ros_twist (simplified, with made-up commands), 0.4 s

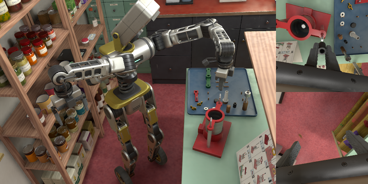R 282 -436 1272, 0 0 -100, 0 100 0, 110. L 507 227 1170, 0 0 -100, -44 90 0, 17. Base. Camera 1108 -613 2031, -65 39 -65, 60 79 -11

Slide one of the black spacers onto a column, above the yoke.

right_twist: {linear: {x: 0.000, y: 0.000, z: 0.000}, angular: {x: 0.00, y: 0.00, z: 0.00}}
right_gripper: {position: 0.110}
left_twist: {linear: {x: 0.000, y: -0.001, z: -0.057}, angular: {x: 0.03, y: -0.01, z: 0.00}}
left_gripper: {position: 0.011}
cmd_vel: {linear: {x: 0.000, y: 0.000}, angular: {z: 0.000}}
